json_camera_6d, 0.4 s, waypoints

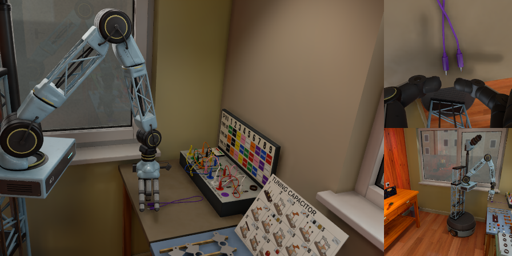R -198 302 1487, -6 96 28, 20 29 -94, 20, tips 0 -23 158, 30 122 159, 0 20 160, -30 124 157. Base. Camera 1631, 8 -93 -35
{"arm": {"position": [-0.198, 0.302, 1.487], "rotation": [0.977, 0.003, 0.212, 0.202, 0.289, -0.936], "gripper": 0.020, "thumb": [0.000, -0.023, 0.158], "index": [0.030, 0.122, 0.159], "middle": [0.000, 0.020, 0.160], "ring": [-0.030, 0.124, 0.157]}, "base": [0.000, 0.000, 0.000]}

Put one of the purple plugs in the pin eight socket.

{"arm": {"position": [-0.210, 0.307, 1.487], "rotation": [0.976, 0.006, 0.218, 0.207, 0.290, -0.934], "gripper": 0.019, "thumb": [0.000, -0.023, 0.158], "index": [0.030, 0.126, 0.156], "middle": [0.000, 0.020, 0.161], "ring": [-0.030, 0.125, 0.157]}, "base": [0.000, 0.000, -0.001]}
